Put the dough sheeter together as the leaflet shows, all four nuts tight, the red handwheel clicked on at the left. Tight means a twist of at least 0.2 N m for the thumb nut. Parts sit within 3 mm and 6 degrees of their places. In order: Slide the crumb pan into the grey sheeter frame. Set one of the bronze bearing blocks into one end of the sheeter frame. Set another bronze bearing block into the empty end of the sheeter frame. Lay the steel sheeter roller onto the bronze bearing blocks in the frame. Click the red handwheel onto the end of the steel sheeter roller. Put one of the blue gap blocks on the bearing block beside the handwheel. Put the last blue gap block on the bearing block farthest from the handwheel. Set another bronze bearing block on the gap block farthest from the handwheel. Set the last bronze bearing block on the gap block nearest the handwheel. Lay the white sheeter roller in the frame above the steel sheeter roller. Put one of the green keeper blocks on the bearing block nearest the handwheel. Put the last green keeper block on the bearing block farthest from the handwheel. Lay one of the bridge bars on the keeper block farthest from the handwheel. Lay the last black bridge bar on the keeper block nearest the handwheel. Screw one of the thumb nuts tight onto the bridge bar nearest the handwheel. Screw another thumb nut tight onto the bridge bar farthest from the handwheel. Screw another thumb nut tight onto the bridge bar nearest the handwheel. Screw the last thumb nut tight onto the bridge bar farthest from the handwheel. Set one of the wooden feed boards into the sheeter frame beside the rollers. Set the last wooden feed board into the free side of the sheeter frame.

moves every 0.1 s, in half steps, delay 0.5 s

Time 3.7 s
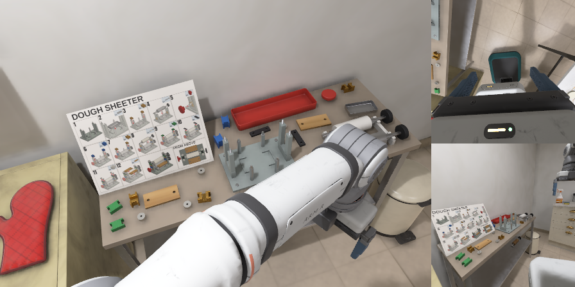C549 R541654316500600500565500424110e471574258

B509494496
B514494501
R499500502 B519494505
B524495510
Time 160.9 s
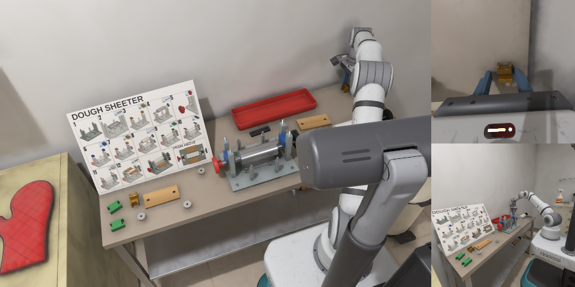C549 R611735513500600500472500596047e588651426

R500498500500500500460
hold
R500500498500500500462
R500500498
hold
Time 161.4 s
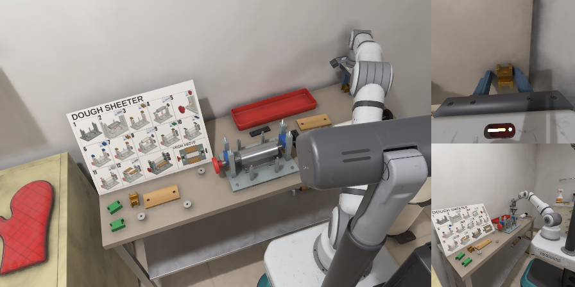C549 R611737513500600500472500596047e589652427

hold
hold
hold
R498476498
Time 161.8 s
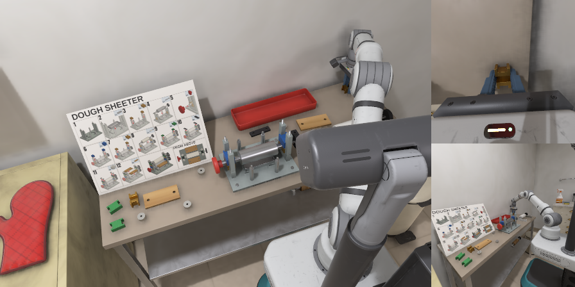C549 R611736513500600500472500596027e589652426

R495450494
R482428480500510500500
R467420465500520500500
R456422454500528500500
R452432448500534500500
R448442446498538500500
R445446441498538500500
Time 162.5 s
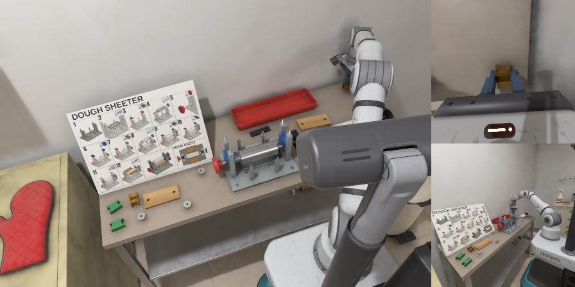C549 R611732512500600500472500596027e588649425

R443450439498536500500
R443454439500536502500
R441458439500536502500
R441460437498538500500
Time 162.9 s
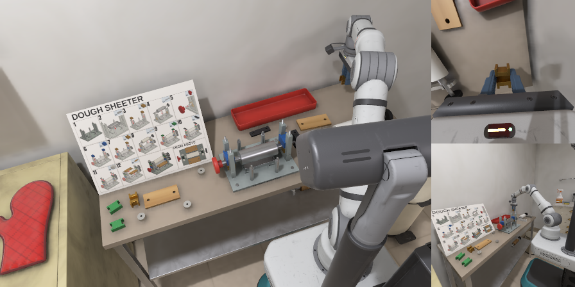C549 R602716503500600501492499600027e582635415

R439462435498538500500
R437464435500536502500
R437466435500536502500
R437470435500538500500
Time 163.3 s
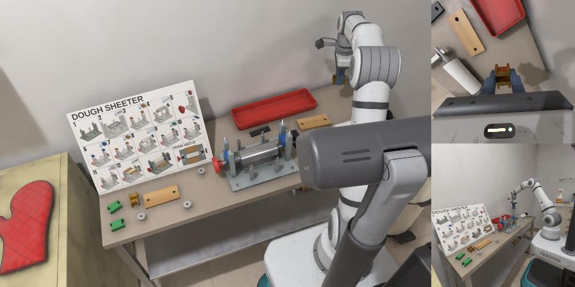C549 R590705490500600500520500598027e576622401

R437474435498538500500
R437474433498536502500
R437478433500536502500
R435480432500536502500
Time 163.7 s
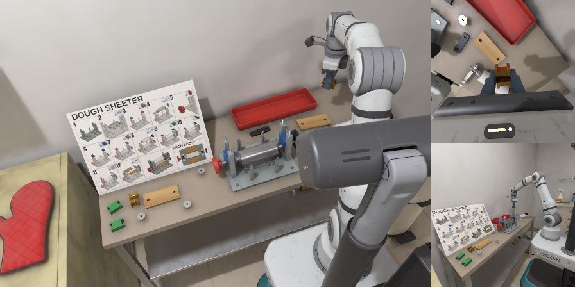C549 R577697476500600500546500589027e570613387

R434486430500536502500
R435492432500538500500
R435498432498538500500
R435508432498534502500
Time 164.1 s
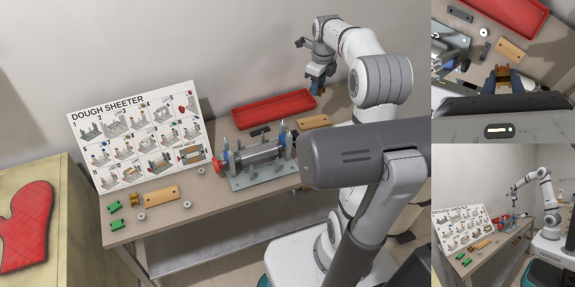C549 R561691460500600500572500570027e565607368

R443530441500528502500
R452546452500520502500
R470548471
R489538489
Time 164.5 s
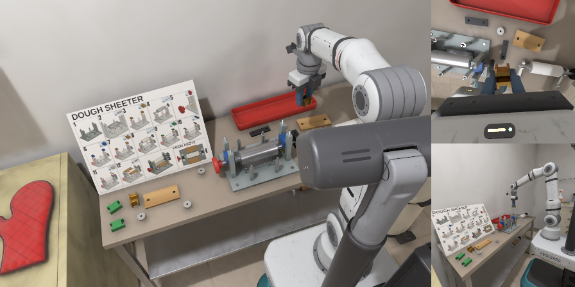C549 R549689447500600501587500550027e564605358

R500522498
R500506500500500500500
R500498500
hold
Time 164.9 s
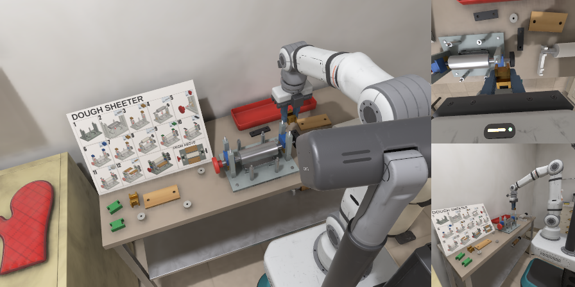C549 R536696433500600500596500529027e564604351

hold
R500504500498500500500
R500506502
R500508502
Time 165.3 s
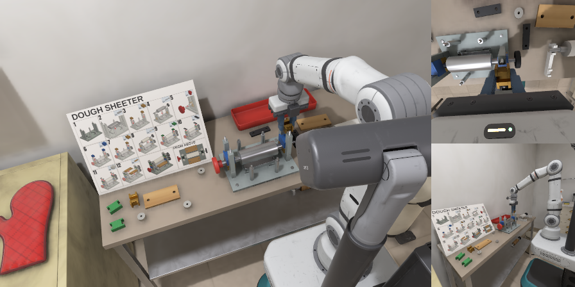C549 R535700432499600500596501529027e564604351

R500508500
R500508500
R500508500
hold
R500500500
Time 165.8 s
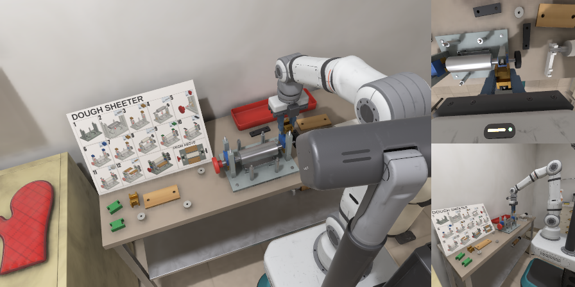C549 R535701432499600499596501529027e563604352

hold
hold
R500520500
R500540500
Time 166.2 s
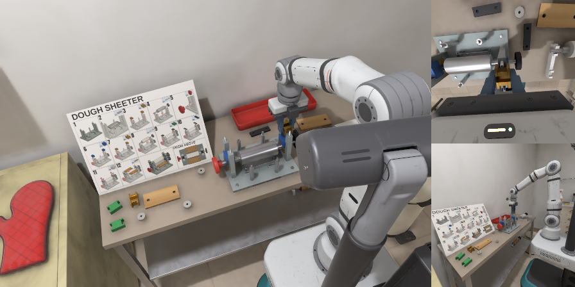C549 R535703432499600499596501529027e563604353

R500542500
R500528500
R500514500
hold
hold
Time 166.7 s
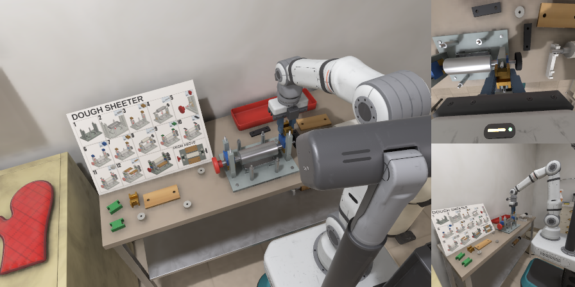C549 R535705432499600499596501529027e563604354

R500500500500500500510
R500500500500500500508
hold
hold
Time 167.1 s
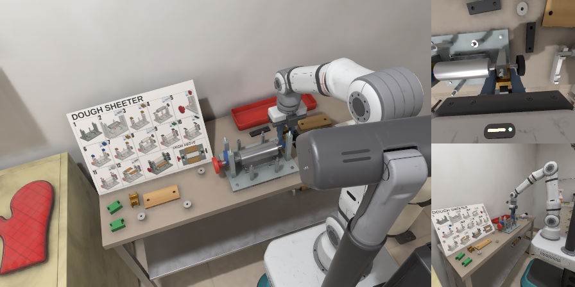C549 R535712432499600499596501529027e562605358

R500496500
R500474500
R496448498
R475434490
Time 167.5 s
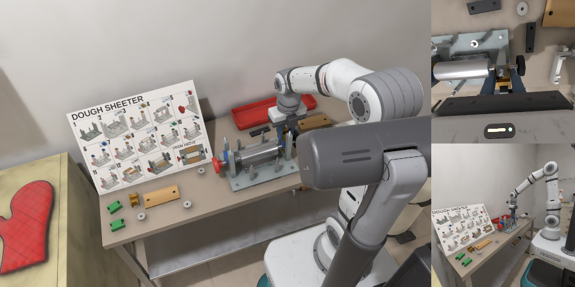C549 R535712432499600499596501529033e562605358

R447434484
R420454475
R402476470
R394490469
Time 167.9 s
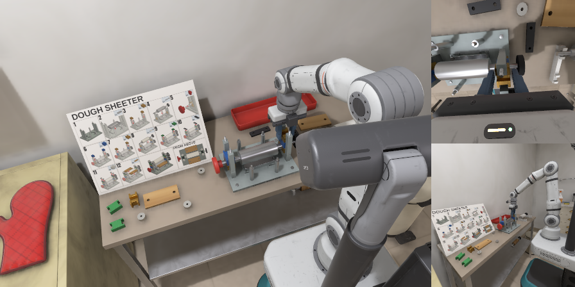C549 R535709433499600499596501529035e562605356

R392496469
R392500467
R393502465
R392506467
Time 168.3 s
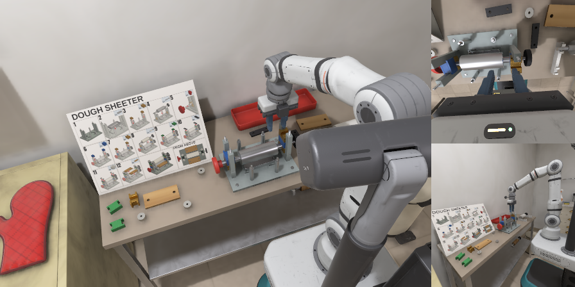C549 R525697429500600500596500529035e563604351

R392508467
R392512467
R392512467
R392514469
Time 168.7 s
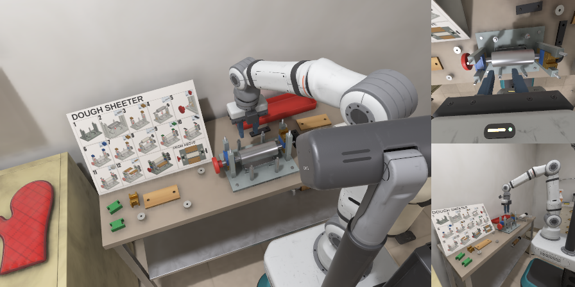C549 R502695422500600500596500529035e557605355

R392516469
R392520467
R394522467
R394524469
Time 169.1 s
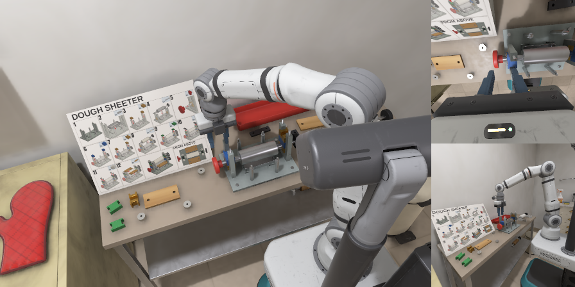C549 R476697414500600500596500529035e543608361

R394526469
R396532469
R396536469
R398540469
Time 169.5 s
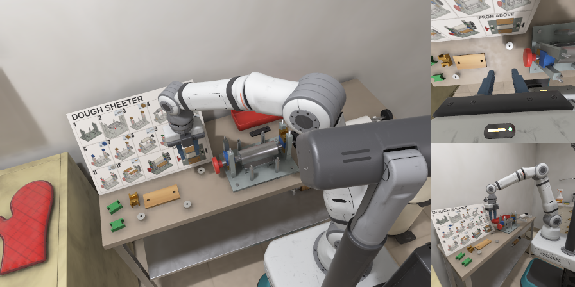C549 R452700407500600499596500529035e528614364

R402546470
R412558475
R425566480
R453560488
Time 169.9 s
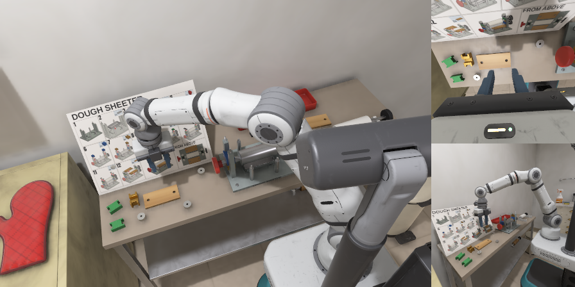C549 R433705401500600499596500529035e515621366

R476546494
R492524499
hold
hold
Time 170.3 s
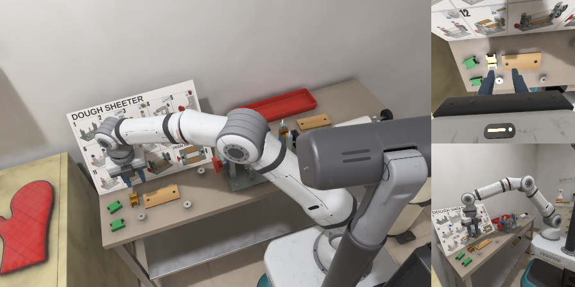C549 R412715394500600499596500529035e498635366

hold
R502520502502498500500
R504536504
R504540502
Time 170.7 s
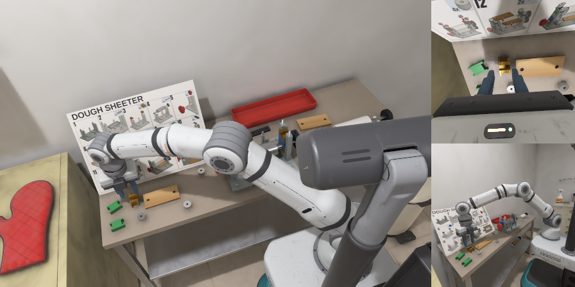C549 R405725392500600499596500529035e491642367

R502534502
R500530500
R500528500
R502516500
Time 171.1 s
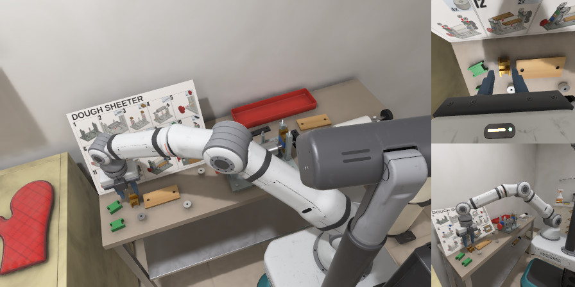C549 R405728393500600500595500530035e490643367

hold
hold
R500498500500500500465
hold
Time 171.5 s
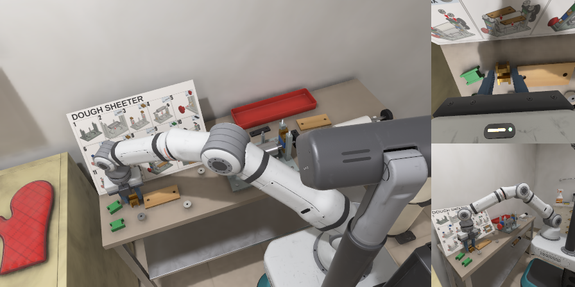C549 R405734393500600500595500530035e489644367

hold
hold
hold
hold
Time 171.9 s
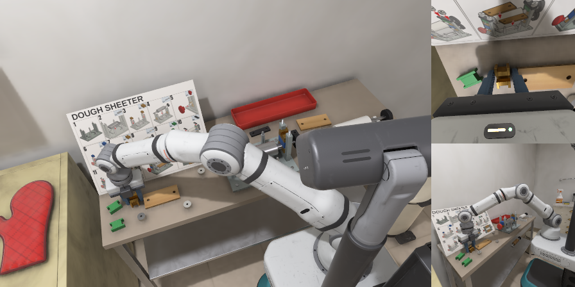C549 R406736393500600500595500530035e489645368

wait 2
R502478500
R510454503
R533434511
R555428517
R569426520
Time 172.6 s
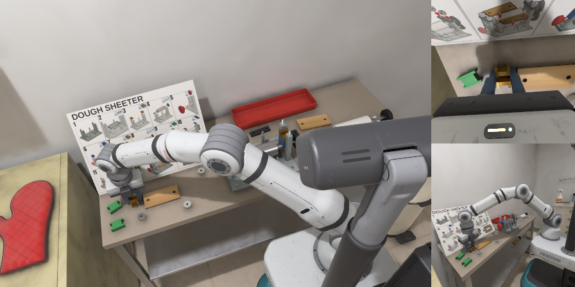C549 R406736393500600500595500530027e489645368

R575430520
R580436523
R582440525
R584444525
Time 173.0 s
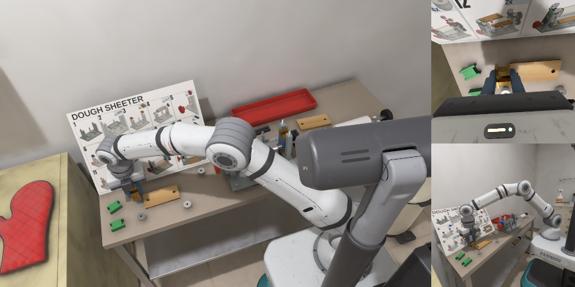C549 R412724395499600500595501530027e496636367

R586448525
R588448525
R590450526
R590454528500502500500
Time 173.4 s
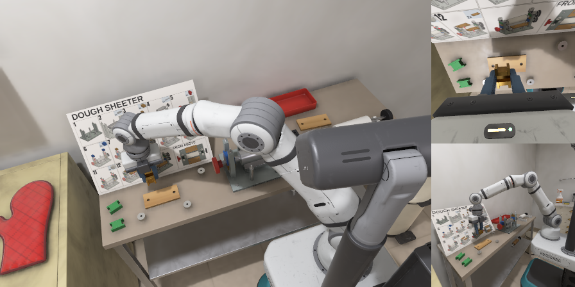C549 R427712399499600500595501530027e508626367

R590458528
R592464528
R596468528
R598478528
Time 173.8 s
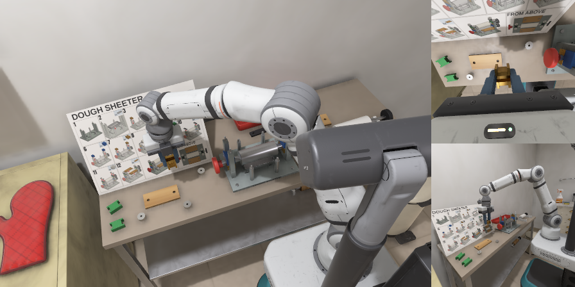C549 R446700405499600500595501530027e524616365

R596490528
R582518525
R563542519
R535546513
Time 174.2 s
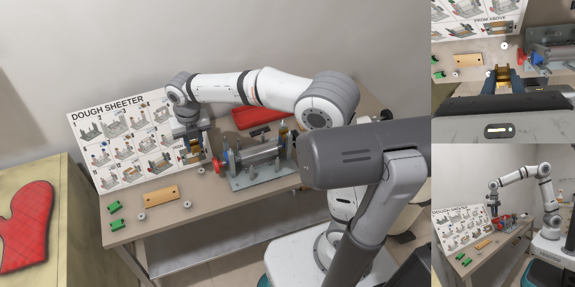C549 R465692411498600500596501529027e539609362

R512536505
R502520500
hold
R500498500
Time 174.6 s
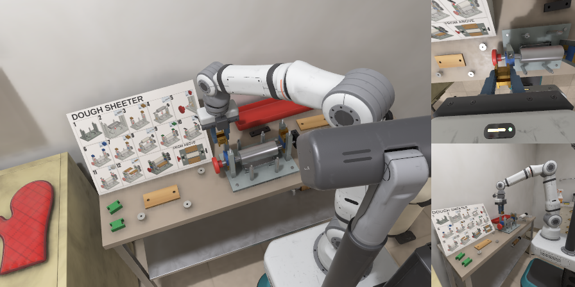C549 R485693417498600500596501529027e551606357

hold
hold
hold
R500500500
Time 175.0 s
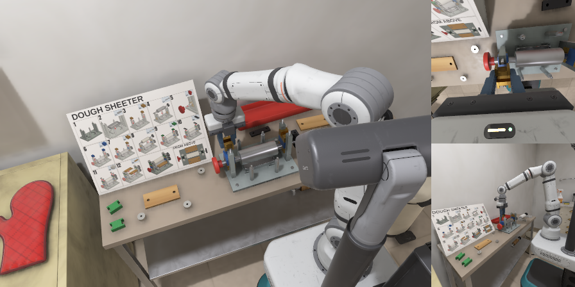C549 R488700418499600500596501529027e551606358

R500504502498500498500
R502508502
R502510502
R500510500
R500510500
R500506500
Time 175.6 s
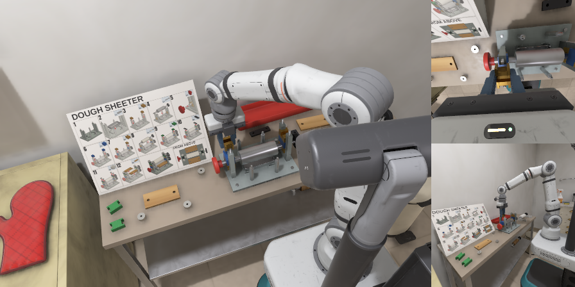C549 R488700418499600500596501529027e551606358

hold
hold
R500520500
R500540500
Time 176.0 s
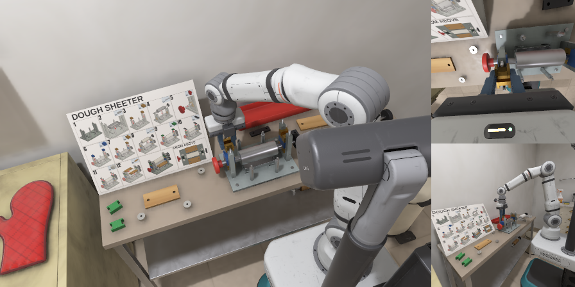C549 R488702418500600499596500529027e550607360

R500542500
R500530500
R500516500
hold
hold
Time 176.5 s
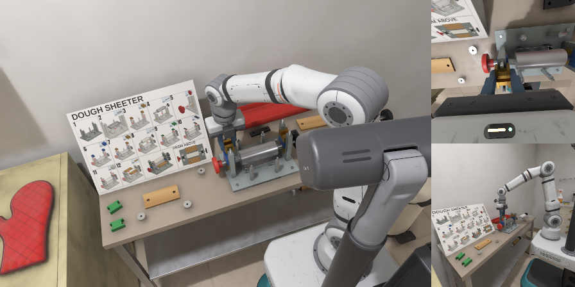C549 R488704418500600499596500529027e549607360

R500500500498500500510
R500500500498500500508
hold
hold
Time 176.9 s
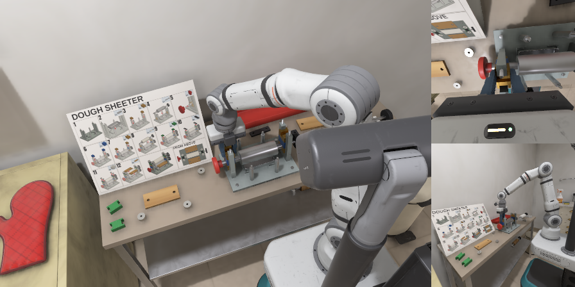C549 R488711418500600499596500529027e547608362

R500486500
R500460500
R508434503500502500500
R523416508
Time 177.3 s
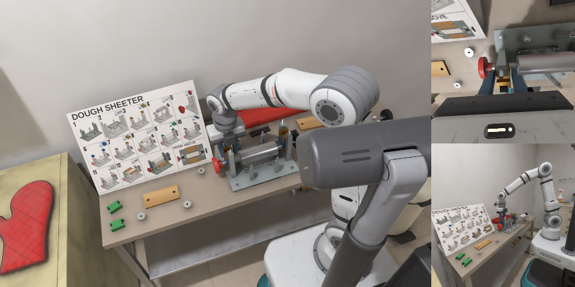C549 R488712418500600499596500529036e547608363

R547420514500512500500
R568438522500526500500
R584460527500536500531
R590476530500538500500
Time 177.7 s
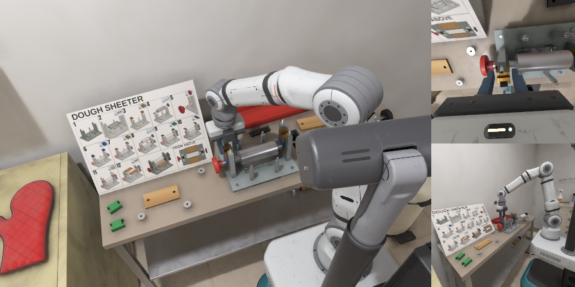C549 R488706418500600499596500529035e548607361

R594484530500538498500
R594492532500538498500
R596498532502538498500
R596502532502538498500
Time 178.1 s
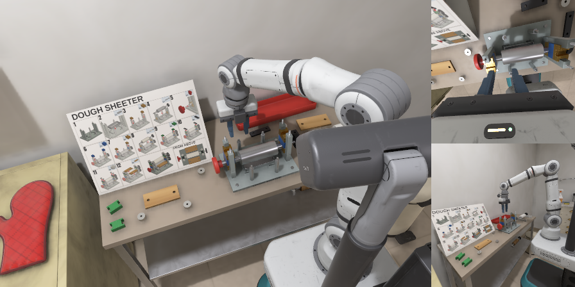C549 R499691422499600499599501516035e556605355

R596504532500538498500
R594508532500538498500
R594512532500540498500
R596514532500540498500
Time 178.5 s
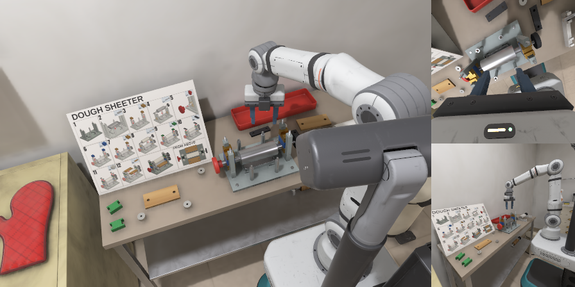C549 R519687429499600499599501487059e562604351

R596516532500538498500
R594520530500538498500
R594524530502538498500
R594526532502538498500
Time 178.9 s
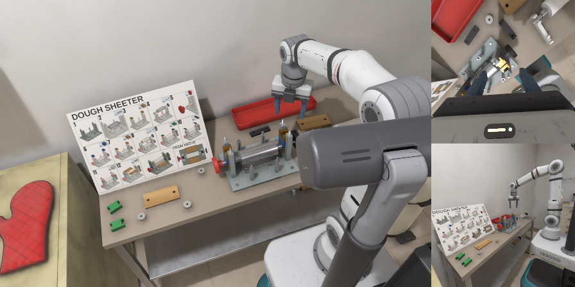C549 R540689435499600499591501460066e565604349

R592530532500538498500
R590534532500538498500
R588540529500538498500
R586546529500538498500
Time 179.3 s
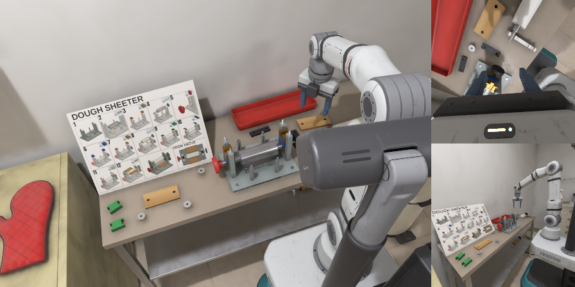C549 R561692442499600499576500435066e566604353

R580556529500536500500
R570566526502532500500
R553564518502522498500
R529554508500510498500
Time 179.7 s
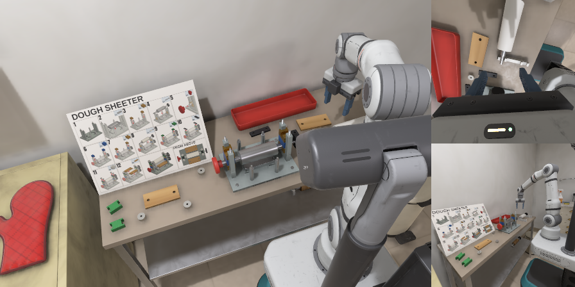C549 R580699448499600500554500416066e569605362

R512538503
hold
hold
hold
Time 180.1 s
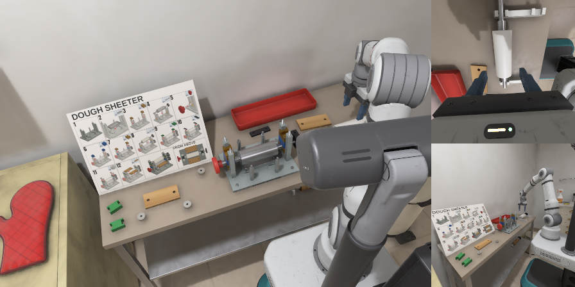C549 R597711454499600500531500405066e574609373

R500520500
R500538500
R500546502
R500544500
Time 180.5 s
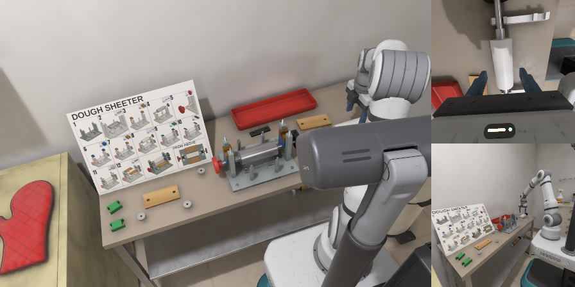C549 R599717455499600500529500404066e577611378

R500540498
R500532500
R500528500
R500524500
R500514500
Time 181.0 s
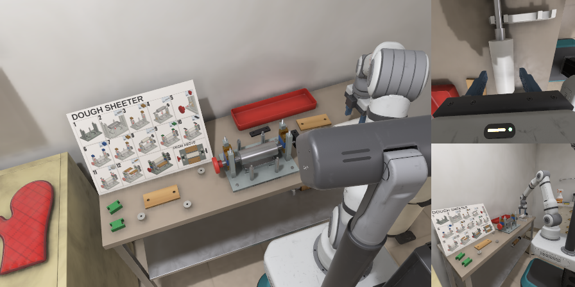C549 R599724455500600500529500404066e578612382

hold
hold
R500498500500500500460
R500500500500500500460
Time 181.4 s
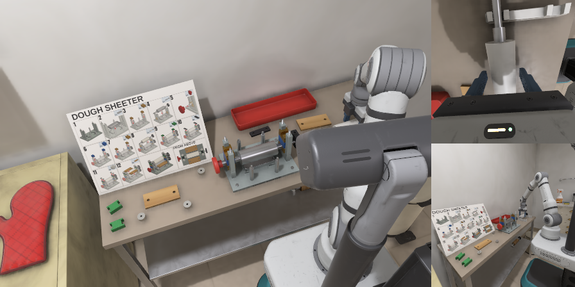C549 R599732455500600500529500404066e579614386

R500500500500500500460
R500500500500500500460
R500498500500500500460
R500498500500500500490
R500498500500500500490
